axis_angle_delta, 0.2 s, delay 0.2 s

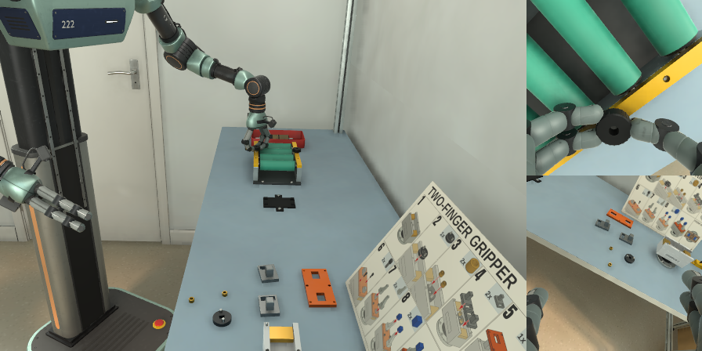R 387 -327 1003, 71 42 -56, 68 -60 41, 126, tips 0 -75 146, 12 74 147, -12 74 147. L 355 475 876, 0 0 -100, -27 -96 0, 21, tips 0 21 129, 12 -17 130, -12 -17 130. Base. Camera 989 -798 1406, -39 83 -41, 90 44 3

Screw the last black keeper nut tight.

right position: 0.0 0.0 0.0
left position: 0.0 0.1 0.0; rotation: 0.00 0.00 -1.00 51.4; gripper: 0.6; thumb: 0.0 -0.8 -0.3; index: 0.0 0.7 -0.2; middle: 0.0 0.6 -0.2
base: 0.0 0.0 0.0
